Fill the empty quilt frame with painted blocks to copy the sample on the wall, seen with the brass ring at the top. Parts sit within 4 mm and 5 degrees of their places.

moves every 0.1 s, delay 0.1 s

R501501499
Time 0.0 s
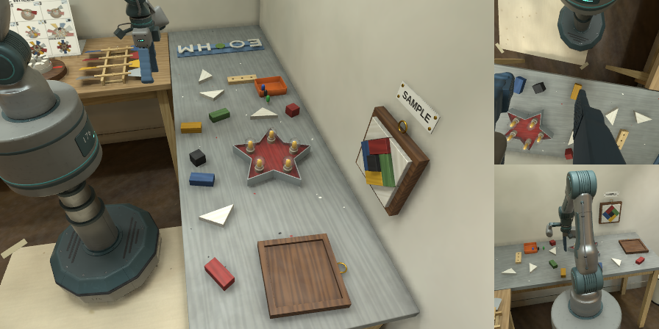C545 R424637494500600500493500600090e354513474

R502500501500499499500
R503498504501498498500
R505496514503495496500
R507494527504490494500
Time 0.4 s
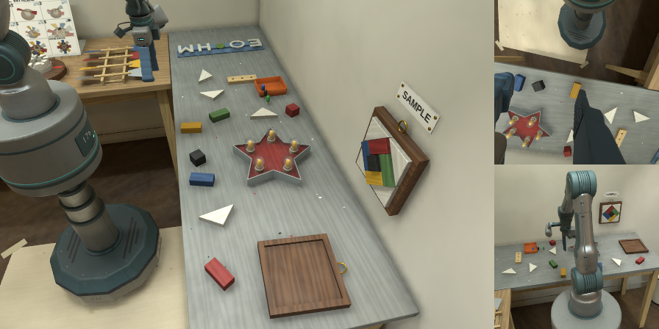C545 R425636495502600501491499600090e354513474

R511492543504484491500
R514492556505479488483
R515494565505476487500
R516497568504475487500
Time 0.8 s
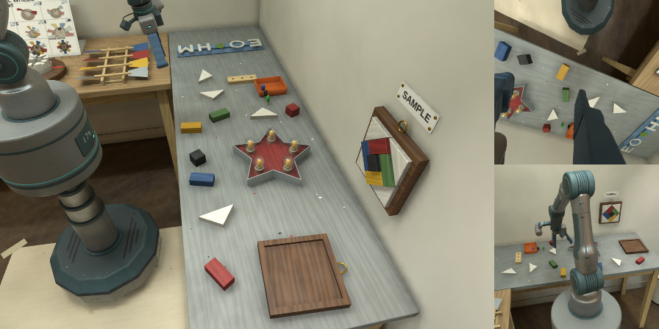C545 R429633515515599509467497594090e351513477

R516500569503475488500
R516502569501475490500
R515505569500475493500
R515510569499475495500
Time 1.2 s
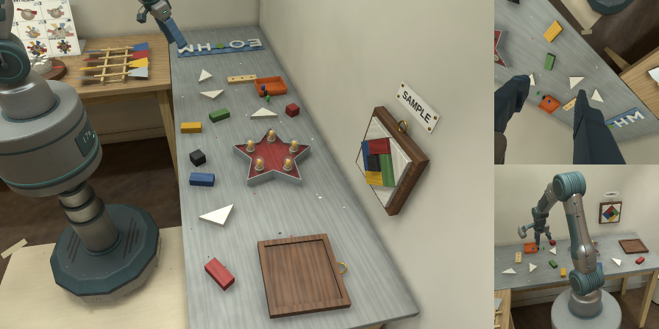C545 R435633544525595517436503576073e356515486

R514516568499475497500
R513521568499475499500
R513523568500474501500
R513524569501474502500
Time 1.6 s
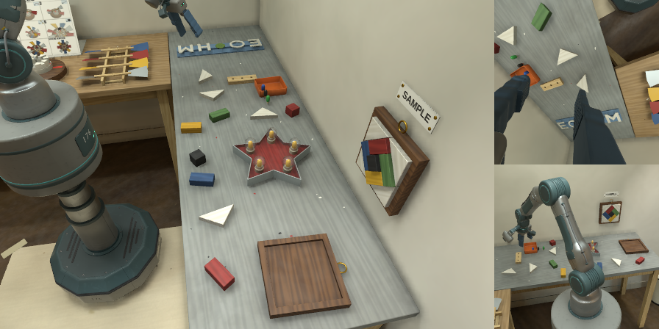C545 R440639572521595523413507549073e367524501

R513524565502475502500
R511523560504477503500
R509519547505482503500
R507515533504487503500
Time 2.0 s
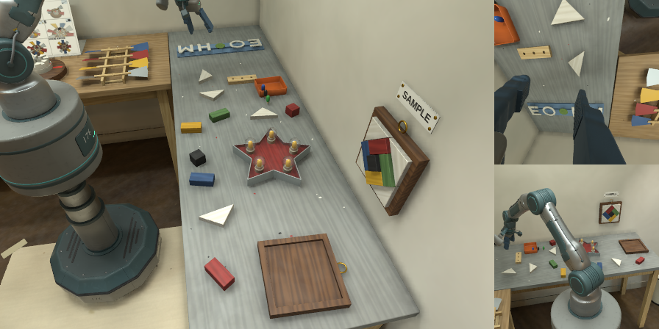C545 R444648599508595530401503517073e379540518

R504511518503492502500
R503508507503497502500
R502504501502499501500
hold
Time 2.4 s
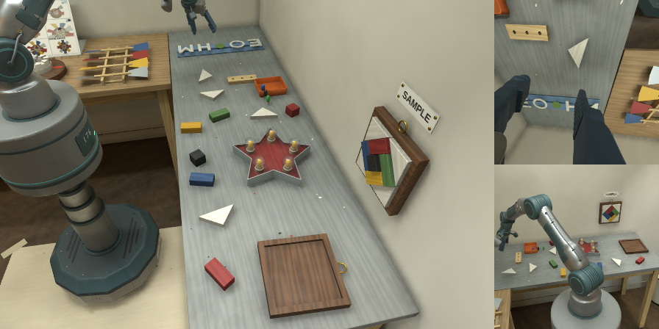C545 R445651606502594534400500507073e384548523

hold
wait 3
R502501498
R502502497
hold
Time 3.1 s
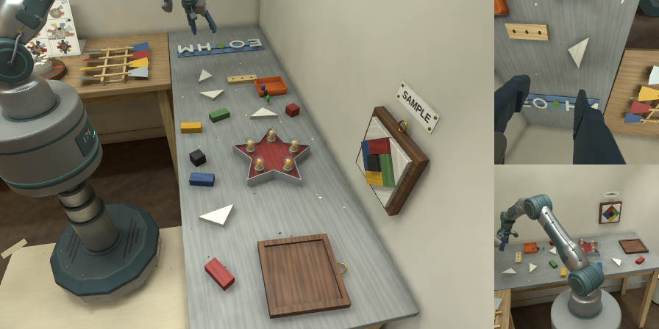C545 R446652606502594534400500507073e385548523

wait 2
R501502499
R501507499e500508502
R501514499e500515502
R501520499e500521502
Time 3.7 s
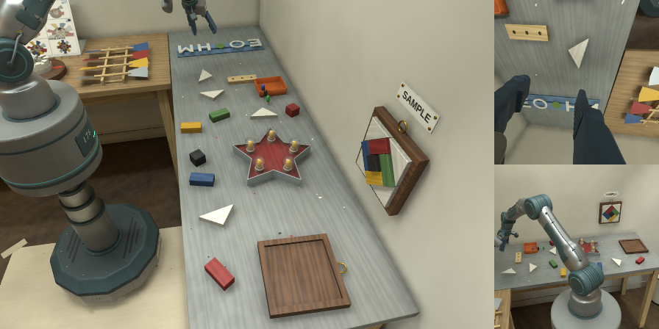C545 R446653605502594534400500507073e385549523

R501524499e500524503
R501529499e501526504
R501526499e500524503
R501522499e500522502
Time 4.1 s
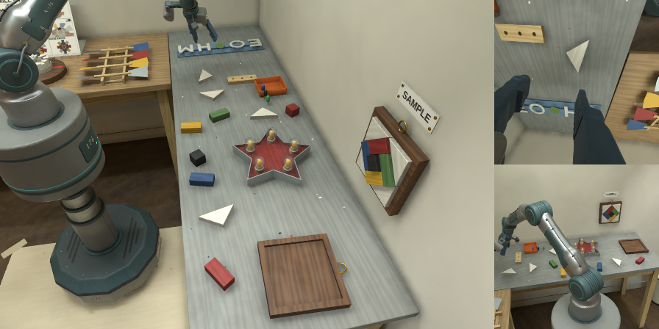C545 R446662605502594534400500507073e385558523

R501520499e499522502
R501523499e500523502
R501522499e500523502
R500522499e499523502
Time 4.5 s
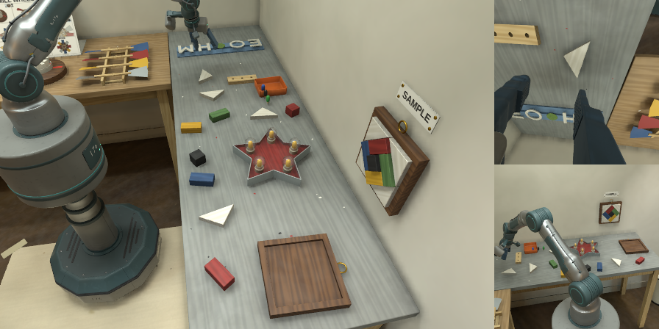C545 R446671605502594534400500507073e385567523

R500522499e499523502
R501522499e500523502
R501520499e500522502
R501521499e500523502
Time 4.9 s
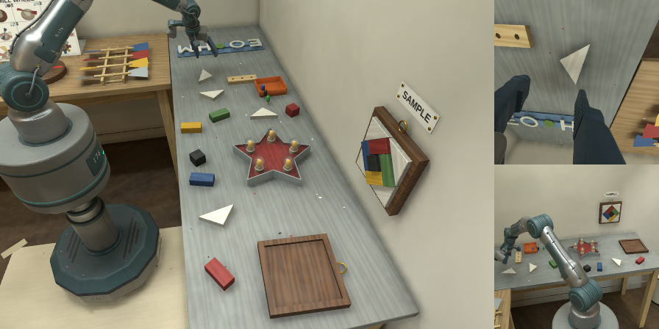C545 R446680605502594534400500507073e385575523

R501522499e500523502
R501522499e500523502
R501522499e500523502
R501521499e499523502
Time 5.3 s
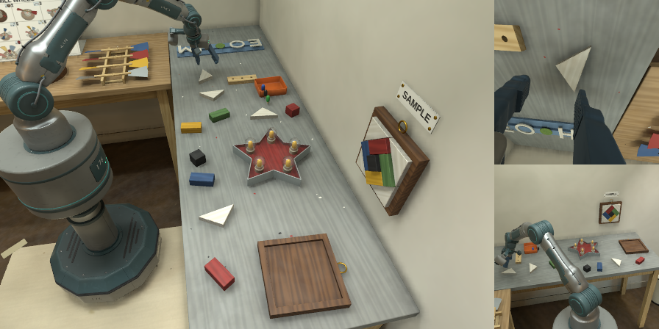C545 R446689605502594534400500507073e385584523

R501517499e499521501
R501510499e498514501
hold
hold
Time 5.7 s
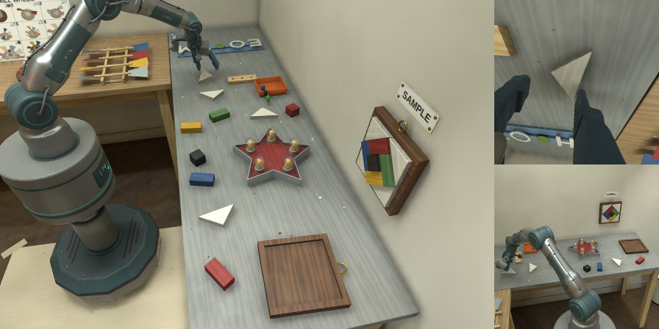C545 R446695605502594534400500507073e385592523

hold
hold
hold
hold
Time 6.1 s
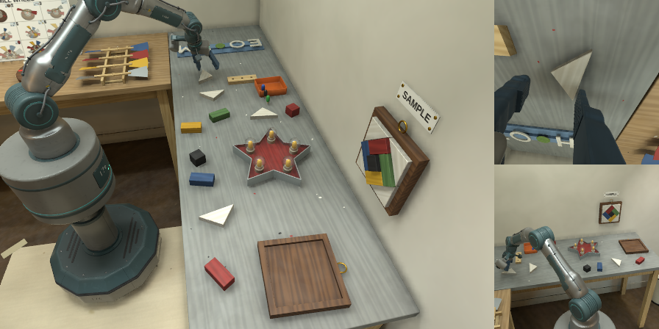C545 R446695605502594534400500507073e385592523

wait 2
R501503499
R500506499
R498511499500501500500
R497516498
R498519498
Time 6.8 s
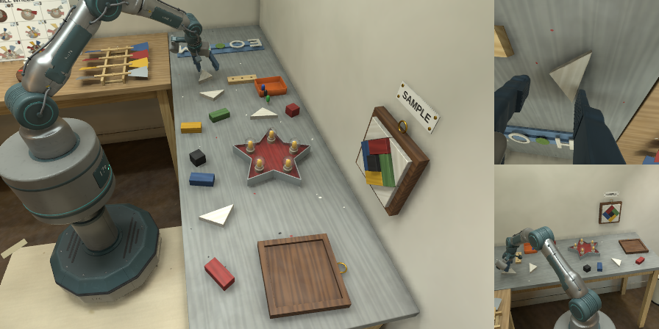C545 R445697605502594534400500507073e385592523

R501519498
R502514499
R503508499
R502503499
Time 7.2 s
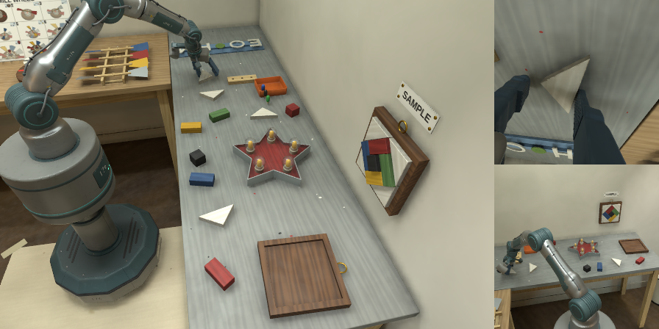C545 R445704605502594534400500508073e386595525

hold
R500501499500500500477
hold
hold
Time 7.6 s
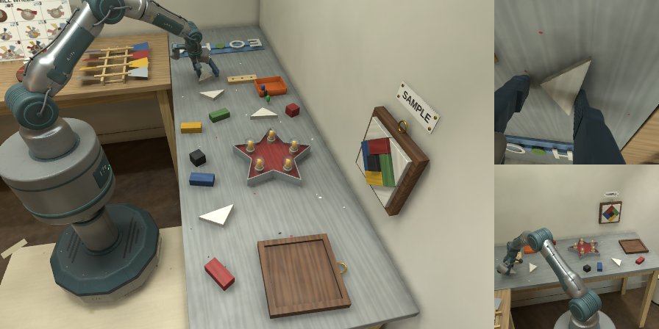C545 R445704605503594534400500508073e387595525

hold
R501502499
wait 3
R501496499
R501490499
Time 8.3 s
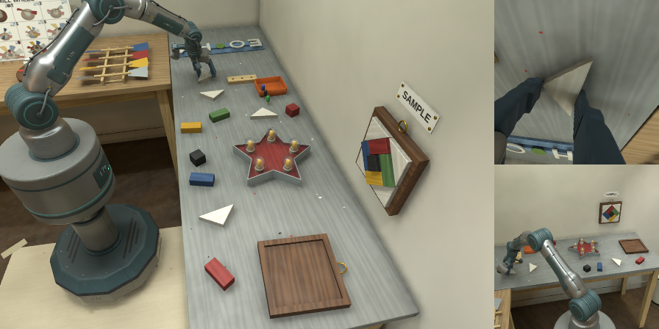C545 R445704605503594534400500508057e386595525

R501479499
R501471499
R501464499
R501460499
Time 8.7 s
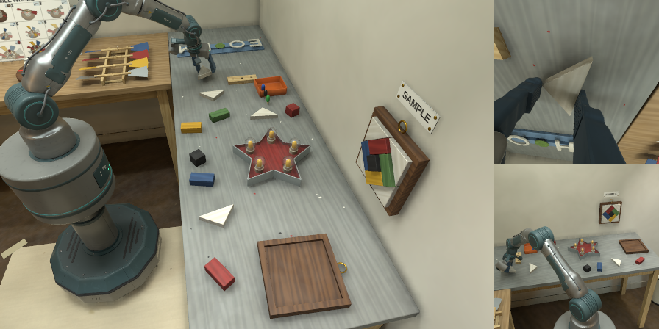C545 R445696605503594534400500508057e385591523

R501459499
R501459500
R501463499
R501467499
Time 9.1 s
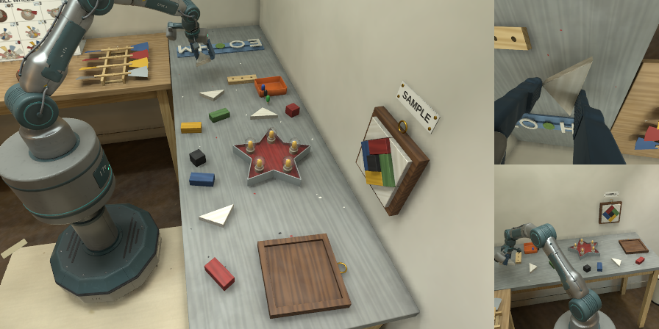C545 R445679605503594534400500508057e381585519

R501476499
R501485500
R501494500
R501498499
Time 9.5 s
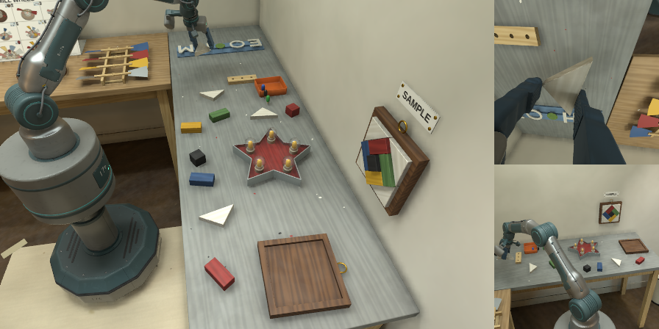C545 R445668605502594534400500507057e379583518

hold
hold
hold
B502495500
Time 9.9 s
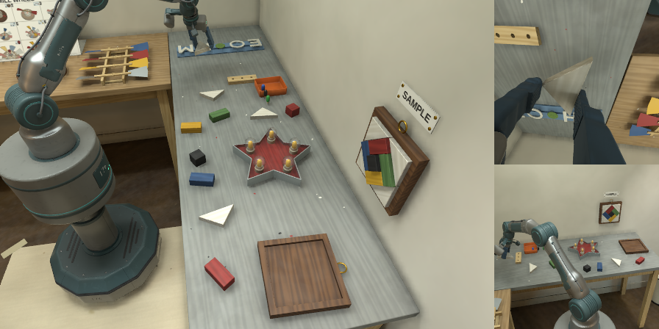C545 R445668605502594534400500507057e379583517

B507485500
B512474500
B517464500
B521456500
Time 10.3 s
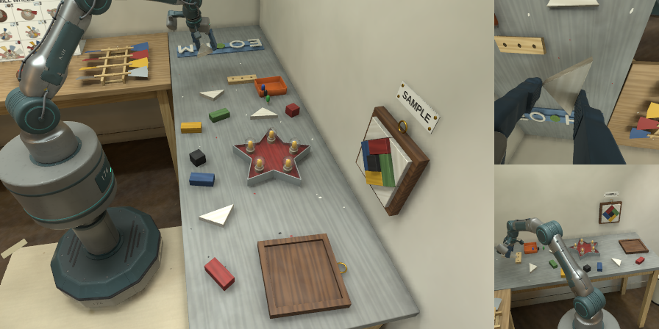C545 R450668597502594534400500507057e382583512

B525449500
B527444500
B528440500
B529438500
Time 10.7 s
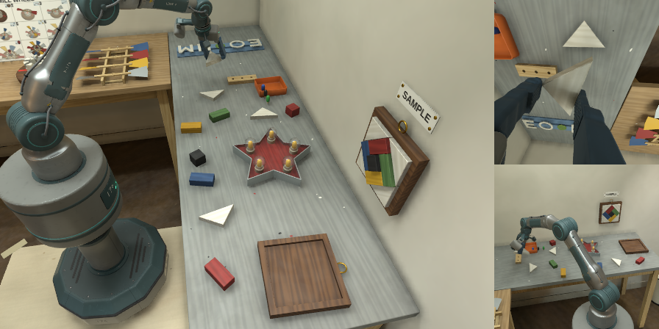C545 R461668577502594534400500507057e393583493

B530438500
B529440500
B526444500
B523450500
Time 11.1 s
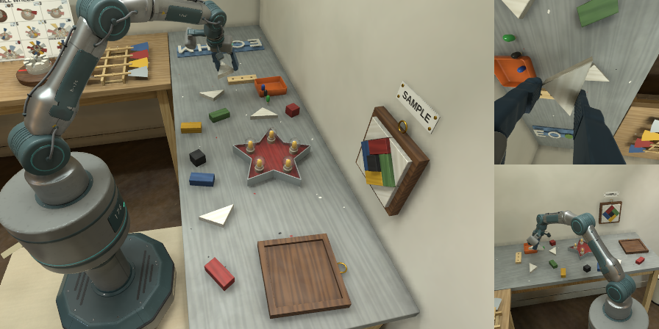C545 R475668553502594534400500507057e407583469

B520458500
B516467500
R499500500 B511477500
B506488500
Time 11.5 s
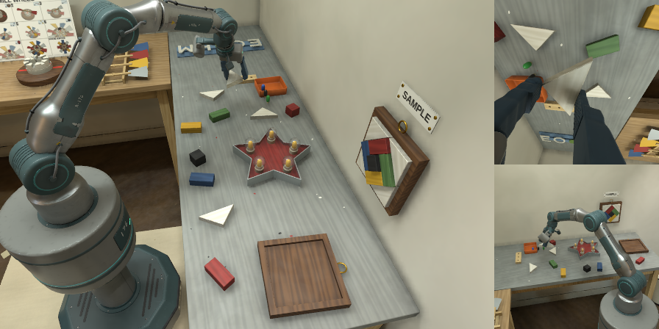C545 R484668537502594534400499507057e417583451

hold
hold
hold
hold
